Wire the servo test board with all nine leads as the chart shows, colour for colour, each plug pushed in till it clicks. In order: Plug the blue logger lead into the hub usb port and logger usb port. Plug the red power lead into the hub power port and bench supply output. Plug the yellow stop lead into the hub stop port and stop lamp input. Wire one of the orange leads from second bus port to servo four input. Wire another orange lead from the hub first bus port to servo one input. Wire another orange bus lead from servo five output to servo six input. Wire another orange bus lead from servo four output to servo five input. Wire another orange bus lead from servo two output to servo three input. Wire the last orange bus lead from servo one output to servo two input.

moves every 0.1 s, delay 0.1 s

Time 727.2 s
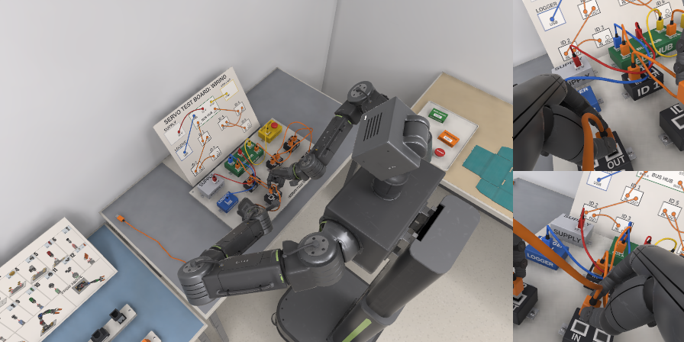C557 R511796423469590470427497568002t513529604i513549605m505538553r491536547l482535543e590731472 L495801405524591533576504435003t512472604i513451605m506462553r491464547l482465543e464732317

hold
hold
L501501500500499500500
L501501500500497500500e500500504
L501501500500495500500
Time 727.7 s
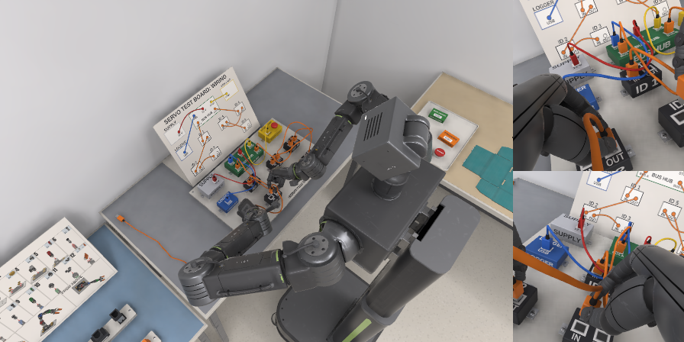C557 R511796423469590470427497568002t513529604i513550605m505538553r491536547l482535543e590731472 L495802405525591533575504434003t513472604i513451605m506462553r491464547l482465543e464732317

L501500499500495500500
L501501499
hold
L501501500500502500500
L500501500500504500500
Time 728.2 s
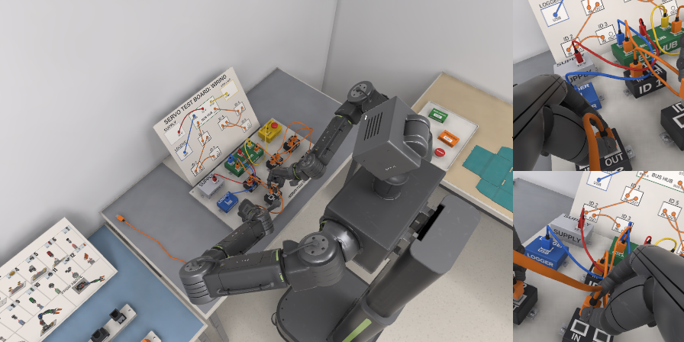C557 R511796423469590470427497568002t513529604i513550605m505538553r491536547l482535543e590731471 L495802405523591534578503437003t513472604i513451605m506462553r491464547l482465543e464733318

L500501500500505500500
L500501499500504500500
hold
L500501499500500500500
L501502499500498500500
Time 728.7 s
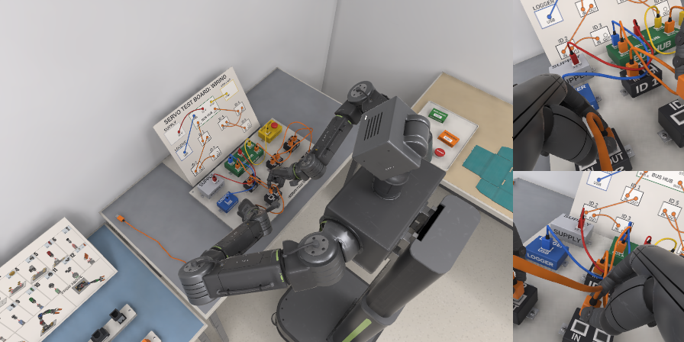C557 R511796423469590470427497568002t513529604i513550605m505538553r491536547l482535543e590731471 L495802405525591533575503434003t513472604i513451605m506462553r491464547l482465543e464732317

L501503499
L501504500500498500500
hold
hold
Rt500513495
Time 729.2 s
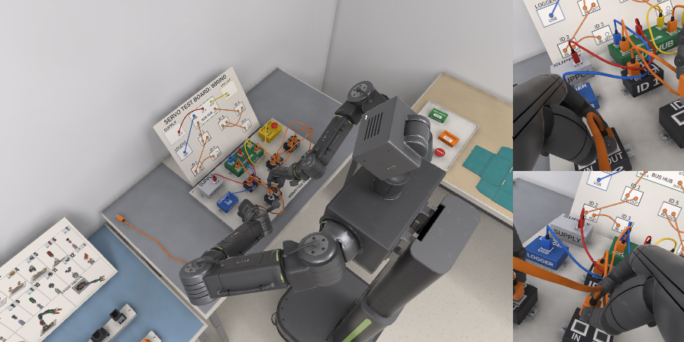C557 R511796423469590470427497568002t513529604i513550605m505538553r491536547l482535543e590731471 L495803405524591534576504435003t513472604i513451605m506462553r491464547l482465543e464733318

hold
hold
hold
hold
hold
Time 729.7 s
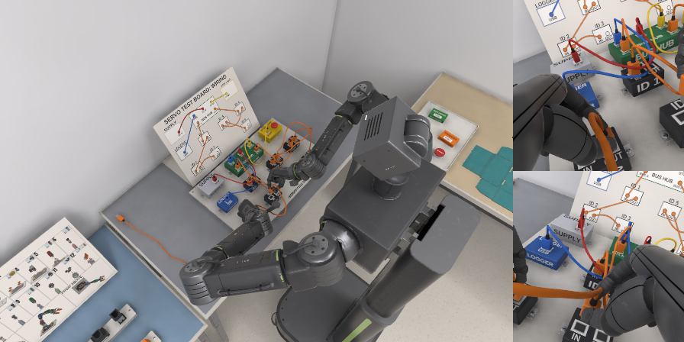C557 R511796423469590470427497568002t512529604i513549605m505538553r491536547l482535543e590731471 L495803405524591534576504435003t513472604i513451605m506462553r491464547l482465543e464733318

hold
hold
Lt501478491i504521490r500500501
Lt504468484i507531482
L501501500t504467483i507532481
L501502500r500499499
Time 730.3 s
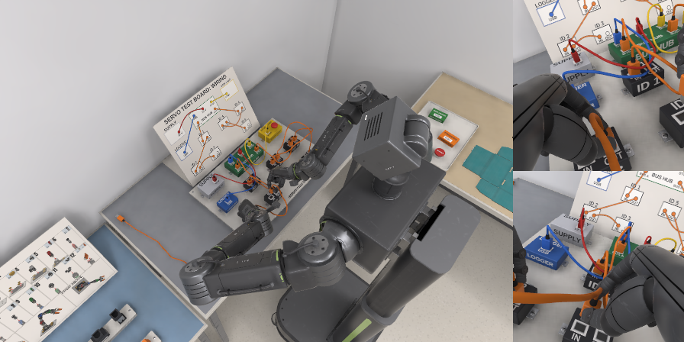C557 R511796423469590470427497568002t512529604i513549605m505538553r491536547l482535543e590731471 L495803405524591534576503435002t513471604i513452605m506462553r491464548l482465543e464733318

L501503500t504467482
L501505499
L500507499
L500509499
L500510499
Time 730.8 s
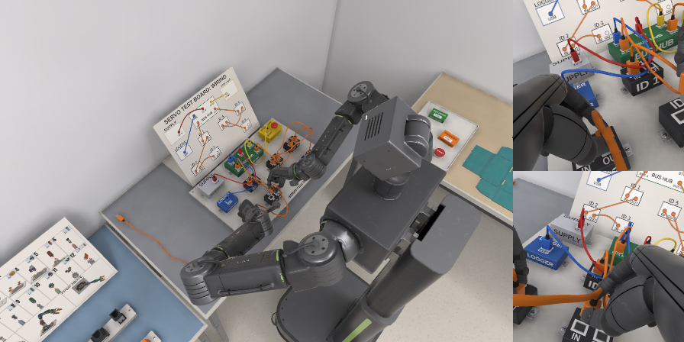C557 R511796423469590470427497568002t512529604i513549605m505538553r491536547l482535543e590731471 L495804405524591534576504435001t514470604i513452605m506462553r492464547l482465543e464733318

L500510499t503469483i507532480
L500510498
L500510499
hold
hold
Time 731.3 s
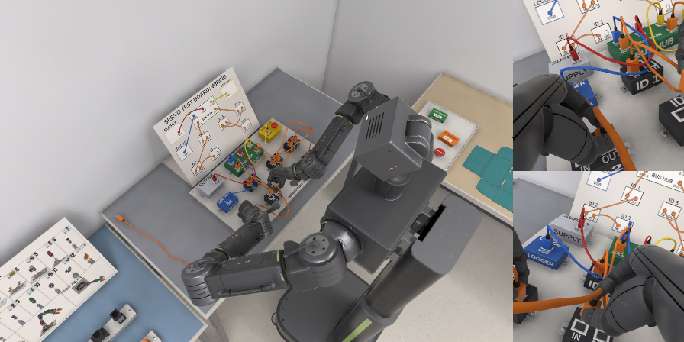C557 R512796423469590470427497568002t512529604i513549605m505538553r491536547l482535543e590731471 L495805405524591534576504435001t515470604i514452605m506462553r492464547l482465543e465734318

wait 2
L500507498
hold
L499507498
hold
L499508498
Rt502514495i502487495
L500508499
hold
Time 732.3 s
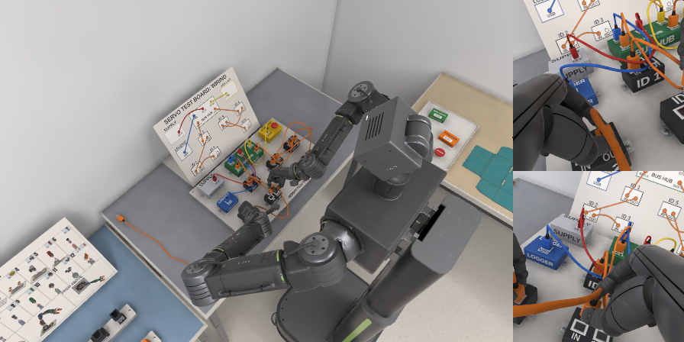C557 R511796423469590470427497568002t512529604i513549605m505538553r491536547l482535543e590731471 L495806405524591534576504435001t515471604i514452605m506462553r492464547l482465543e465734317

hold
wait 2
L500504499t502471485i506529483
L500503499t500486495i502514494
L500501499t500501500i500499500
L500499499t500501500e498496503
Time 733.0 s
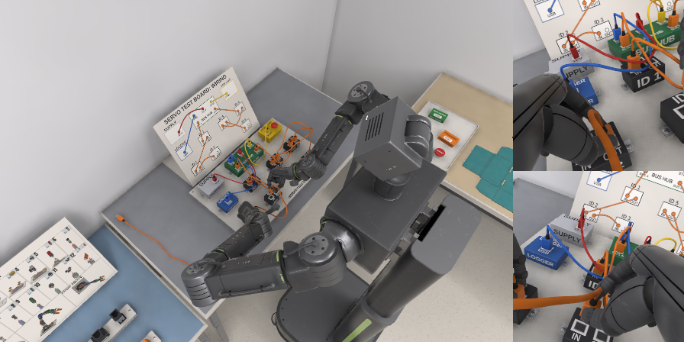C557 R511796423469590470427497568002t512529604i513549605m505538553r491536547l482535543e590731471 L495806404524591534576504435002t515471604i513452605m506462553r492464547l482465543e465734317

L499495498t500501500i500499500
L498490496t500501500i500499500
L494482491t500503500i500497500
L491473487t498509500i499490500m500502503r500502502l500500502
L488462484m500501503r500501503l500501503
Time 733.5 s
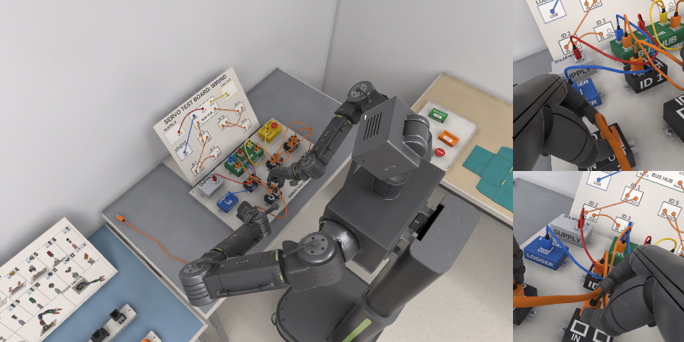C557 R511796423469590470427497568002t512529604i513549605m505538553r491536547l482535543e590731472 L494804403524591534576503435007t515474604i513449605m506462553r492464547l482465543e464732316

L487453483t498505500m500501506r500502505l500502505e495466473
L489451485m500500505l500501503
L493456489m500500505r500500502l500500503
L497468494m500500503r500500502
L499481497
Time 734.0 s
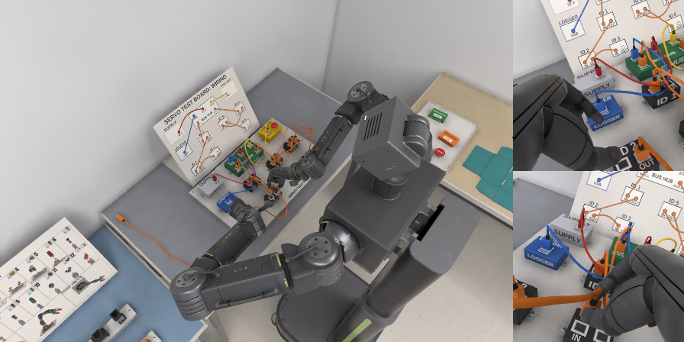C557 R511796423469590470427497568002t512529604i513549605m505538553r491536547l482535543e590731471 L489787397524591534576504436018t513482604i512439605m506464560r492466552l482467548e462720306

Lr500500502l501500501
Lr500500502
hold
Lm500500501l500500501
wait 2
R501502499
R501505499501500500500
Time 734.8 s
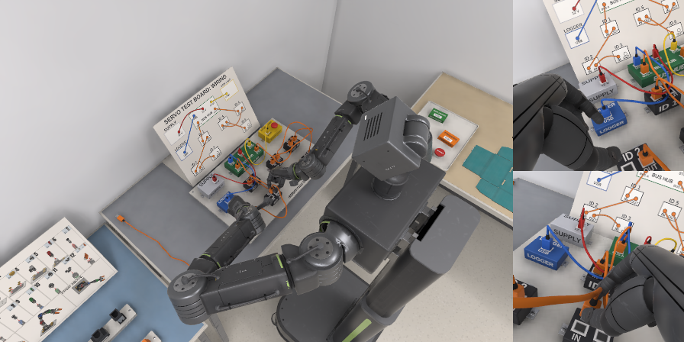C557 R511796423469590470427497568002t512529604i513549605m505538553r491536547l482535543e590731471 L488782397524591534576503435018t513482604i512439605m506464562r492466555l482467550e462718304

R501510498
R501514498502500500500
R500515498
R500513498 L501499500
R501510498501499501500
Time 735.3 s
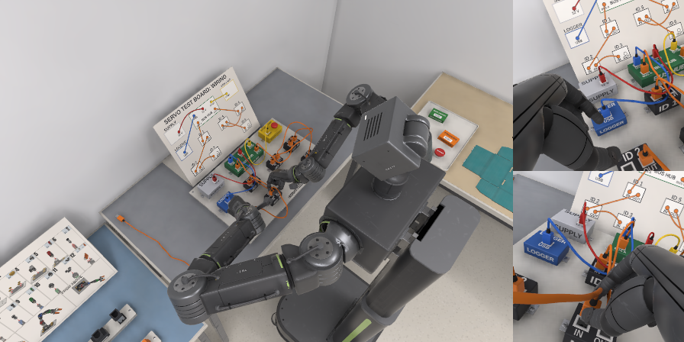C557 R511800422469591472427496568002t512529604i513549605m505538553r491536547l482535543e590734470 L488782397524591534576503435018t513482604i512439605m506464562r492466555l482467550e462718304

R501506499500498501500
R501503500500497500500
R501502500500498500500
R501501500500500500500
R501500500500503500500
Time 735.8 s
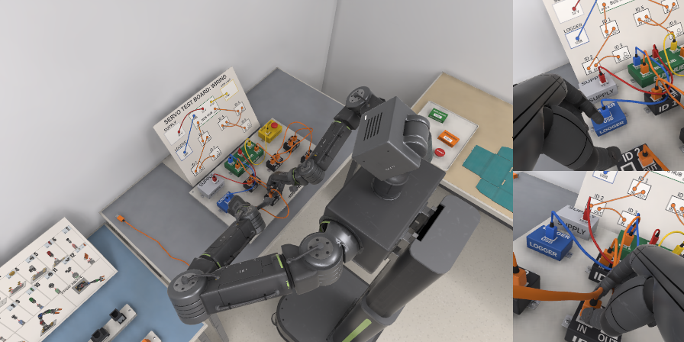C557 R511803422469591471425496567002t512529604i513549605m505538553r491536547l482535543e590735470 L488782397524591534576503435018t513482604i512439605m506464562r492466555l482467550e462718304

R501500500500505500500e496501499
R501500499500505500500
hold
R501501499
R501501500500499500500t503514495
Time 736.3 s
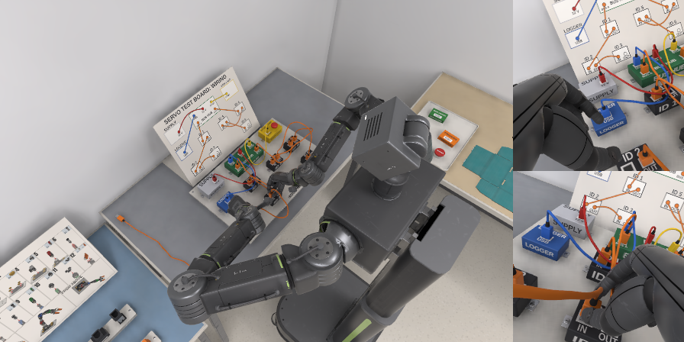C557 R511803422468591473429496570002t513529604i513549605m505538553r491536547l482535543e589736469 L488782397524591534576503435018t513482604i512439605m506464562r492466555l482467550e462718304

R501501500500497500500
R501501500500495500500
R501501500500495500500
hold
R501501500500500500500
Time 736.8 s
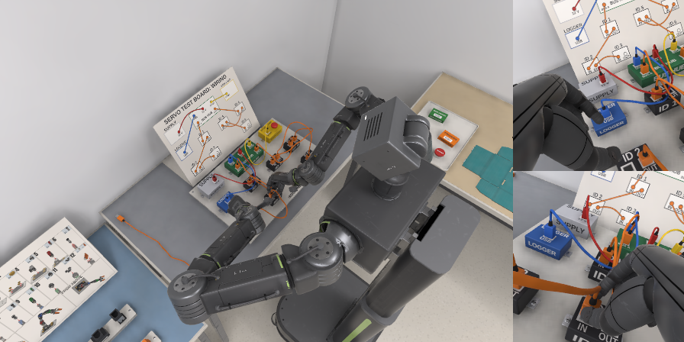C557 R511803422469591472426496567002t514529604i513549605m505538553r491536547l482535543e589735470 L488782397524591534576503435018t513482604i512439605m506464562r492466555l482467550e462718304

R501501500500502500500
R501502499500503500500
R501503499
hold
R501503500t500514495
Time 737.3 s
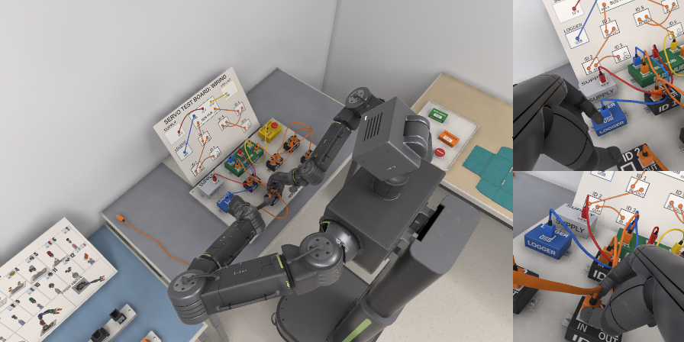C557 R511804422469591472427496568002t514529604i513549605m505538553r491536547l482535543e589736469 L488782397524591534576503435018t513482604i512439605m506464562r492466555l482467550e462718304

hold
hold
hold
Rt502522491i504478490m500500501r500500501
Rt504532483i507469482
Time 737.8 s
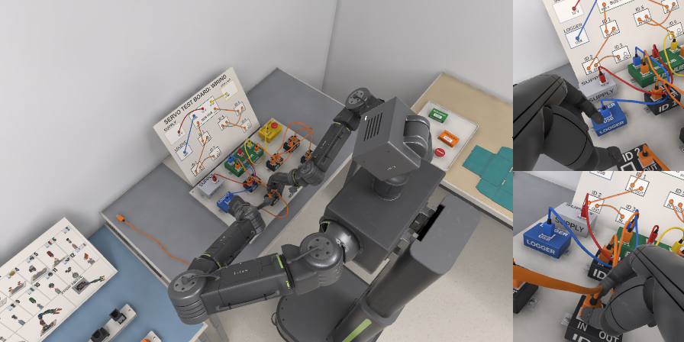C557 R511804422469591472427496568002t513529604i513549605m505538553r491536547l482535543e589736469 L488782397524591534576503435018t513482604i512439606m506464562r492466555l482467550e462718304

Rt504533483i507468481
R501501499m500500499r500500499
R501502499
R501504499t504532482
R501506500
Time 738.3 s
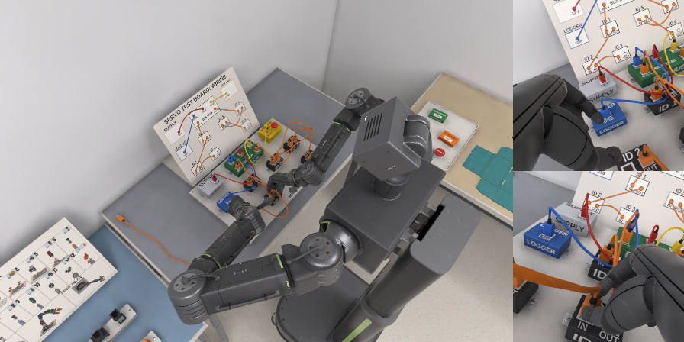C557 R511804422469591472427496568001t513530604i513549605m505538553r491536547l482535543e589736469 L488782397524591534576503435018t513482604i512439605m506464562r492466555l482467550e462718304

R501508500
R501509500
R501510500
R501510500
R501509500
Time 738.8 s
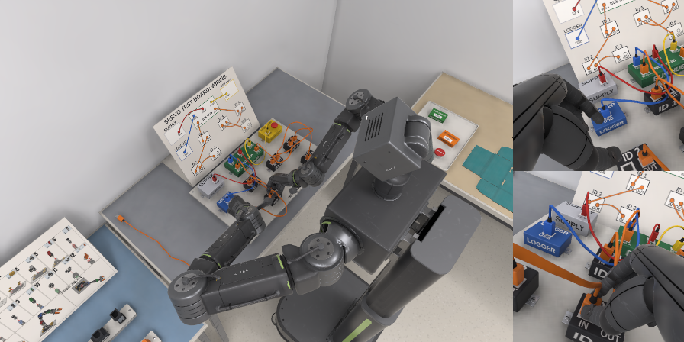C557 R511806422468591472427495568000t514531604i513549605m505538553r491536547l482535543e590737469 L488782397524591534576504435018t513482604i512439605m506464562r492466555l482467550e462718304

hold
hold
hold
Le501504497
Le504512493
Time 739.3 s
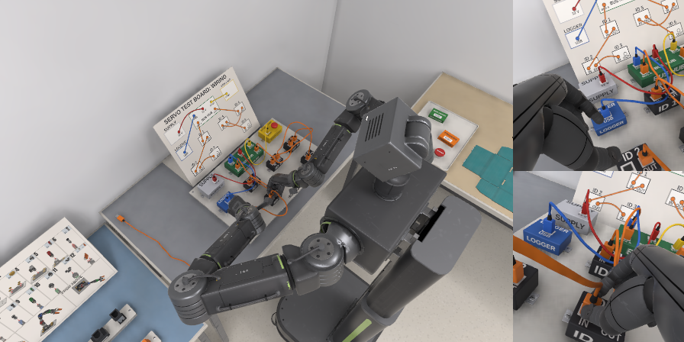C557 R511806422468591472427495568000t514531604i513549605m505538553r491536547l482535543e590738469 L488782397524591534576504435018t513482604i512439605m506464562r492466555l482467550e462718304

Le508522488
Le510526486
Le512529486
Le513529485
Le515530487
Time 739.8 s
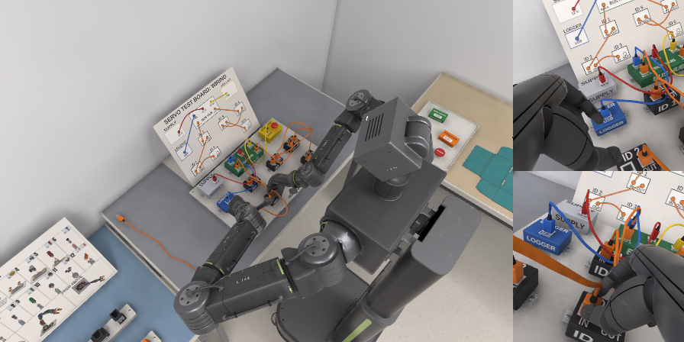C557 R511806422468591472427495568000t515531604i513549605m505538553r491536547l482535543e590738469 L488782397524591533576503435018t513482604i512439605m506464562r492466555l482467550e465725300

Le516530488
hold
hold
hold
hold
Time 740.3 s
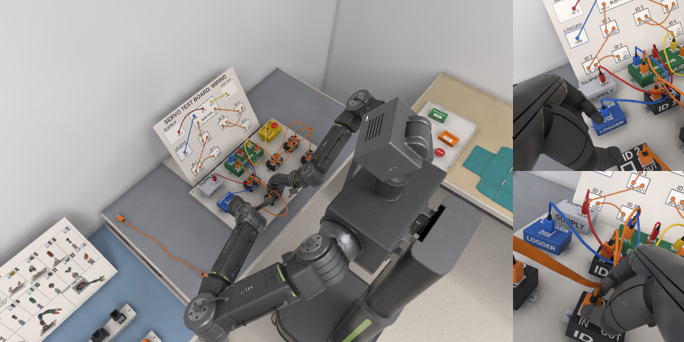C557 R511806422468591472427495568000t515531604i513549605m505538553r491536547l482535543e590738469 L488782397524591533576503435018t513482604i512439605m506464562r492466555l482467550e470735296

hold
R501505500t503531483 L498500496500502501500t499501500i500499500
R501504500t501522490i504477489m500500502r500500501l500500501 L495501491499506503500
R501502500t499501498i501497497m500499506r500499503l500499502 L489502483499511505500
R501500500t498487501i499512500m500500506r500498507l501498506 L484502476498516506500
R502496501t498484500i499514500m500499507r500499504l500499504e499495502 L480502471498520508500
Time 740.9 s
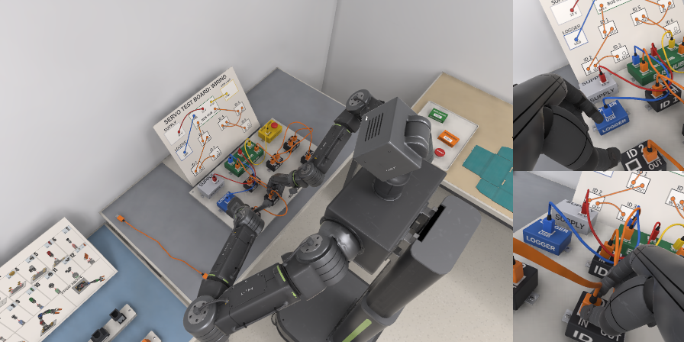C557 R511806422468591472427496568001t515530604i514550605m505537555r491535548l482534544e590738469 L487782394524592532573505431019t512483604i512438606m506464562r492466555l482467550e470733293

R504491502t498485501i498514501e501492504 L478502467498522509500
R508483506t499494500i499508500r500500502l500500501e507487507 L478502465498523509500
R511476510t500499500i499505500m500500501e513482510 L477502465498524509500
R513464513i500502500l501500501e519475513 L476503465498524509500
R513454515500499500500i500498500r500500501l500500501e522467515 L476503466498523509500
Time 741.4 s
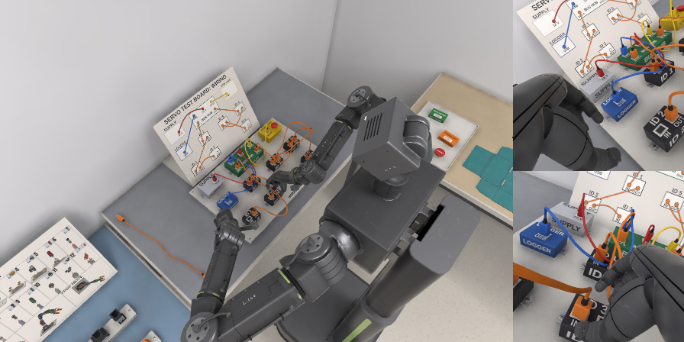C557 R513802424469591472427496569024t512515604i512566605m505536562r492534554l482533548e592734471 L478784381521595522548510413019t512483604i512438606m506464562r492466555l482467550e473720280

R509443513500497500500r500500501l500500501e520460515 L475503466498523509500
R503436509500494500500l500500501e514454513 L476502466498523509500
R495431503500491500500e508451511 L476502465498524510500
R488430499499489499500i500499500e500449507 L477502466498524510500
R481434495499488499500e491450503 L477503466499524509500
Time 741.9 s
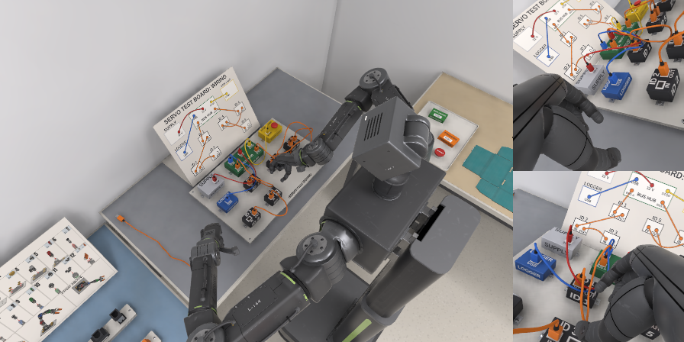C557 R515780429470591471424496565022t512515604i512564605m505536562r492534555l482533550e599719476 L467785367514598513516510402019t512483604i512438606m506464562r492466555l482467550e477713273

R474441492499488499500 L479505468499524509500
R462456488499487499500 L481511471499524509500
R450471484499487499500 L484518475498524509500
R440484482499487499500e444483484 L487526480498524510500
R434492480500488500500e439488479 L490533484497524510500
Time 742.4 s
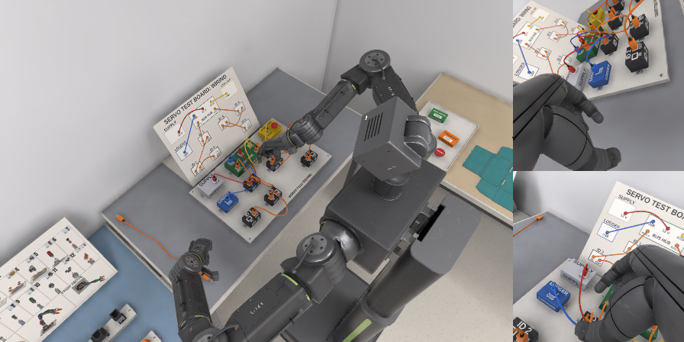C557 R503759425477591465414498551022t512515604i512563605m505536562r492534555l482533550e590702476 L458789354505600508482509402019t512483604i512438606m506464562r492466555l482467550e478711271

R431497479500488500500e439491475 L493536486498524509500
R430498478500488500500e438494469 L494535488498522509500
R430500478499488500500e440498465 L496528490498517507500
R432502479499488501500e442503461 L498520493498512506500
R437506481499489501500e449509461 L500511496499507503500
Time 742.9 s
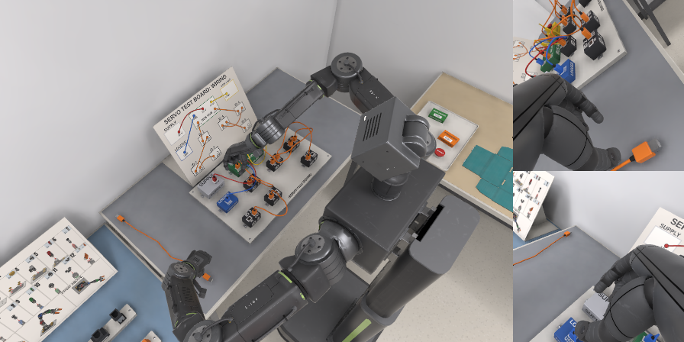C557 R476757417486591461406500535022t512515604i512563605m505536562r492534555l482533550e566698466 L454803349495600505452502412019t512483604i512438606m506464562r492466555l482467550e475717276

R446510484500491501500e457515463
R461510488500494501500 L501501500
R476508493500496501500
R489506497
R496503499
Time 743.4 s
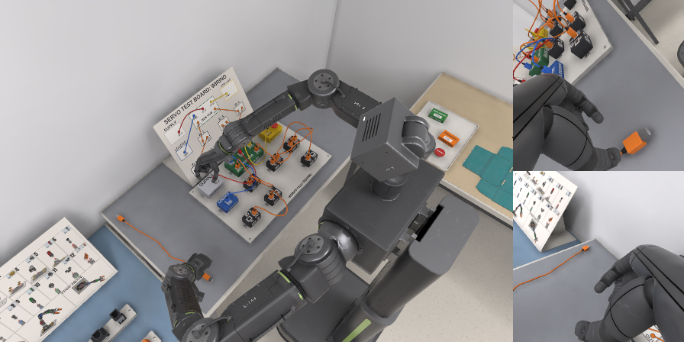C557 R455760411491591459403501523022t512515604i512563605m505536562r492534555l482533550e550702453 L453806348493600505447500415019t512483604i512438606m506464562r492466555l482467550e474718277

hold
hold
hold
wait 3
R503500500
hold
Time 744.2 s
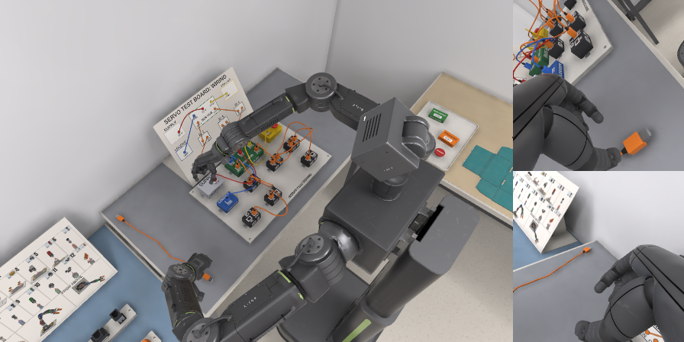C557 R454761410491591459403500522022t512515604i512563605m505536562r492534555l482533550e548703452 L453806348493600505447500415019t512483604i512438606m506464562r492466555l482467550e474718277

hold
hold
L501504500t500498500i500502500
R502499501 L501510500500501501500t501494499i501507499m500500499
L502519500t500499500i500502500m499500500
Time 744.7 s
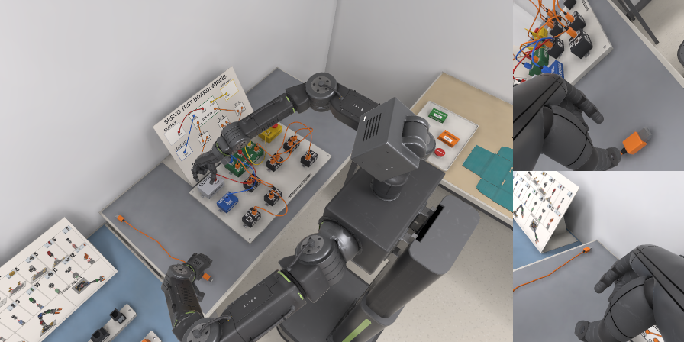C557 R454761410491591459403500522022t512515604i512563605m505536562r492534555l482533550e549703452 L453806348493600505447500415018t512482604i512439606m506464562r492466555l482467550e474718278

L502526500499502501500
R502499500 L502528500
L502526500
L501520500500501500500
L501513500
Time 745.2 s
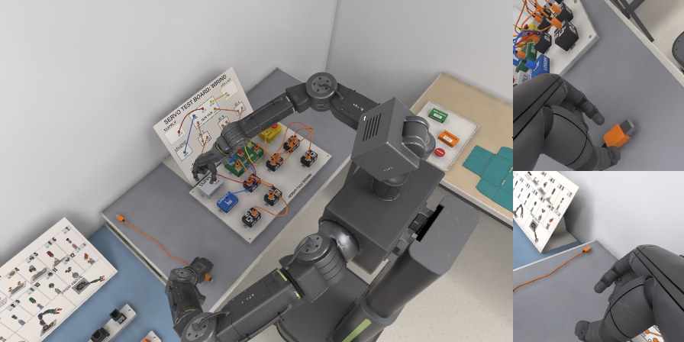C557 R454761410491591459403500522022t512515604i512563605m505536562r492534555l482533550e549703452 L453816348492600504445499416016t512481604i513441606m505464562r492466555l482467550e473723281

L501507500
hold
hold
hold
Lt500498500i500504500
Lt500496500i500506500
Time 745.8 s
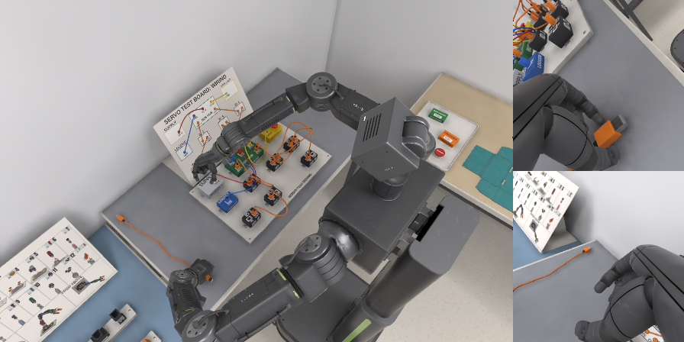C557 R454761410491591459403500522022t512515604i512563605m505536562r492534555l482533550e549703452 L453819348493600505445500417016t512481604i513441606m505464562r492466555l482467550e473726283

Lt500496500i500506500
Lt500496500i500506500
Lt500496500i501506500
Lt500496500i501507500
Lt500500499i500503499
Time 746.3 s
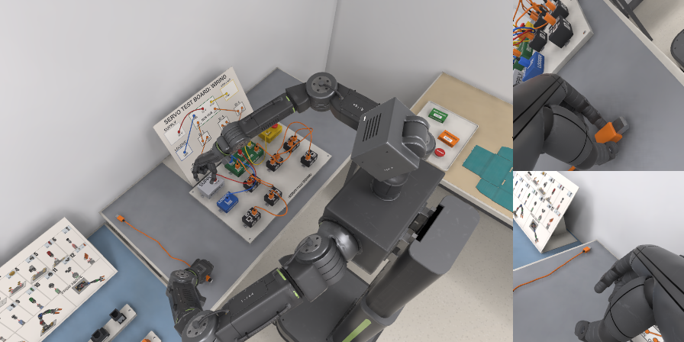C557 R454761410491591459403500522022t512515604i512563605m505536562r492534555l482533550e549703452 L453819348493600505445500417007t513476604i513449606m505464562r492466555l482467550e473726283

Lt501493498i501509496m500500499r500500499l500500499
Lt501485495i502515493m501500497r500500497l500500498
Lt502479493i503518492l501500498
Li503516493m500500497l501500498
Li502517493m500500497r500500498l501500498
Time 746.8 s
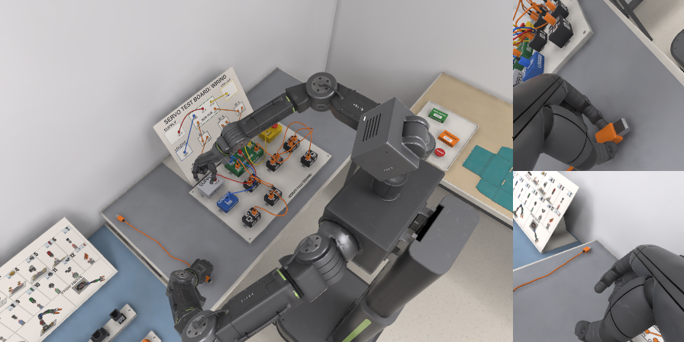C557 R454761410491591459403500522022t512515604i512563605m505536562r492534555l482533550e549703452 L453819348493600505445500417005t512475604i517452605m506464560r492466553l482467548e473726283

Lt504482494r500500498
Lt505482494m500500497r500500498l500500498
Lt506483494i498518491r500500498l500500498
hold
Lt508482494m500500498r500500498l500500498
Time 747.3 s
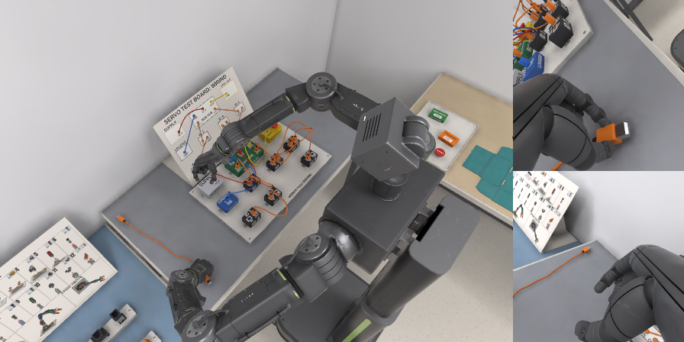C557 R454761410491591459403500522022t512515604i512563605m505536562r492534555l482533550e549703452 L453819348493600505445500417005t511475604i516451605m505464556r492466550l482467545e473725283

Lt506482494i502517493r500499498l500499498
hold
Lt501481493m500499499
hold
L501494500t499482494m500499499r499499499l500499500
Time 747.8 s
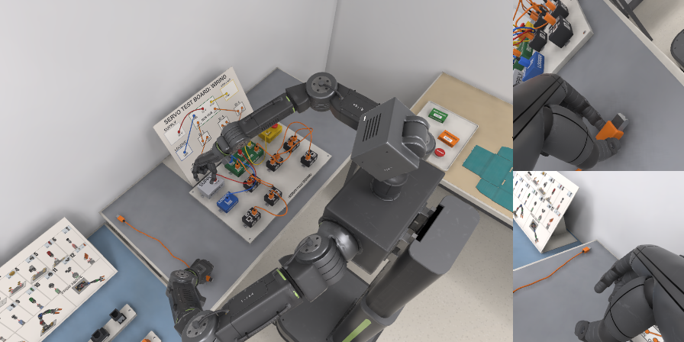C557 R454761410491591459403500522022t512515604i512563605m505536562r492534555l482533550e549703452 L453819348493600505445500417005t517475604i513451605m505463554r492465548l482466543e473726283

L501486501
L501471501501500500500
L500455502
L500442504502501499500
L501435507503501499500
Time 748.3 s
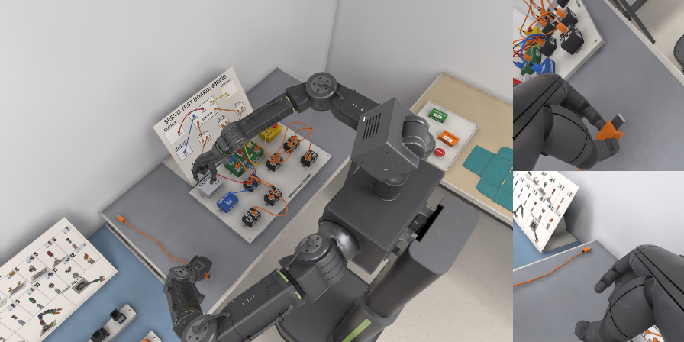C557 R454761410491591459403500522022t512515604i512563605m505536562r492534555l482533550e549703452 L453810348492600505445500417006t515475604i513451605m505462553r491464547l482465543e473722280

L503433513505501498500
L505434521506502497500
L507436528508502496500
L509437533509503495500
L510438536510503495500
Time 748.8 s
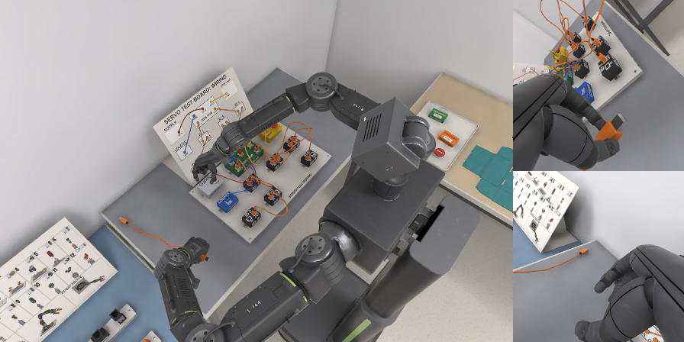C557 R454761410491591459403500522022t512515604i512563605m505536562r492534555l482533550e549703452 L454784355496599513443508418006t515475604i513451605m505462553r491464547l482465543e476713274

L511438537510503495500t499482494i503518492r500499500
L512438538510503495500e491495511
L511439538510503496500e490496513
L512439538511503496500e488495516
L511440537511503496500t506483494i497518492
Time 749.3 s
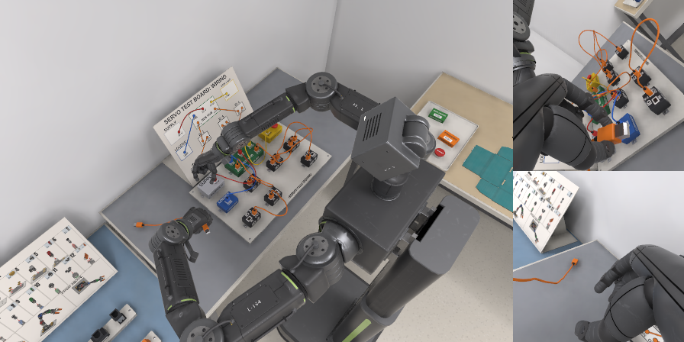C557 R454761410491591459403500522022t512515604i512563605m505536562r492534555l482533550e549703452 L458759371502597526441522422004t510474603i520452605m505462553r491464547l482465543e474711277

L510442532510503496500
L509446526509503496500t509483494
L507451518508502496500
L506457509507502497500
L504460503506502497500
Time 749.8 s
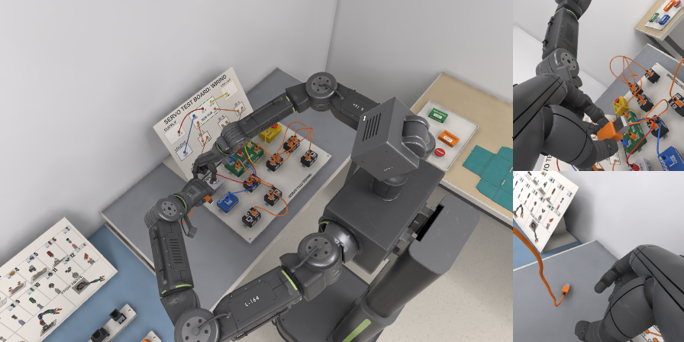C557 R454761411491591459403500522022t512515604i512563605m505536562r492534555l482533550e549703452 L461737382509592537440535428005t514474604i517451606m505462553r491464547l482465543e470709283

L504462500506502498500
L503463499505502498500
L503462498505501498500
L503458498506501497500
L504451497507502497500
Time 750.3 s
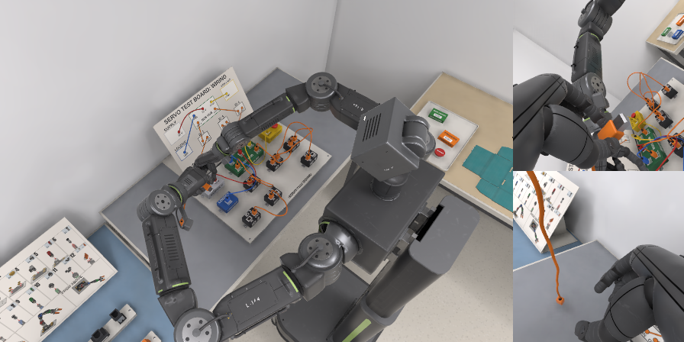C557 R454761410491591459403500522022t512515604i512563605m505536562r492534555l482533550e549703452 L462722382513589544439542432006t516474604i516451606m505462553r491464547l482465543e470708283

L504443497508503496500e497491506
L504436497509503496500e496489509
L504432497510503496500e494486512
L505429497510503496500
L505430497510503496500
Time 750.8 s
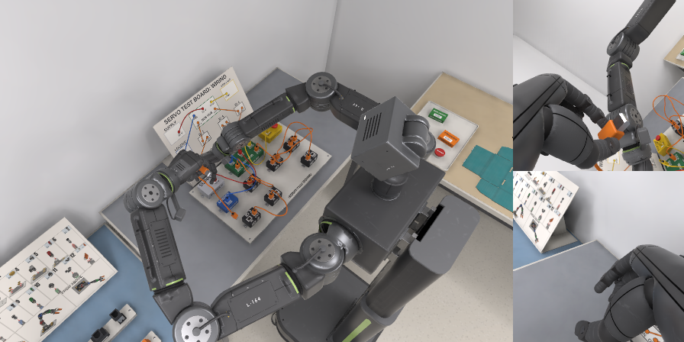C557 R454761410491591459403500522022t512515604i512563605m505536562r492534555l482533550e549703452 L463697382519582553440553440006t516474604i516451606m505462553r491464547l482465543e468704285

L505432497510503496500
L505442497508502496500
L505454498507502497500
L504470499
hold
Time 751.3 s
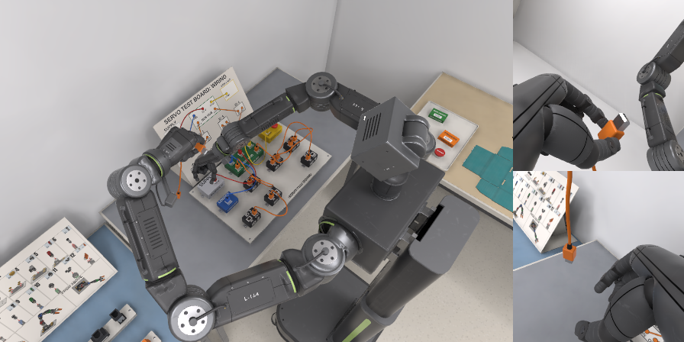C557 R454761410491591459403500522022t512515604i512563605m505536562r492534555l482533550e549703452 L464674381525575562441562448006t516475604i516451606m505462553r491464547l482465543e466699291

L502493500
hold
hold
hold
hold
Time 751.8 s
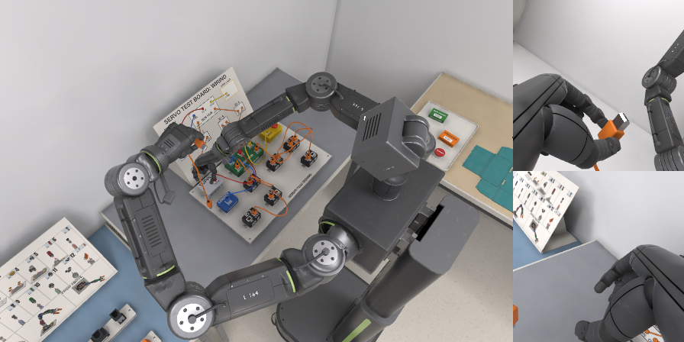C557 R454761410491591459403500522022t512515604i512563605m505536562r492534555l482533550e549703452 L464671381525574563441563450006t516475604i516451606m505462553r491464547l482465543e465698293

hold
L503499500
hold
hold
L503500500
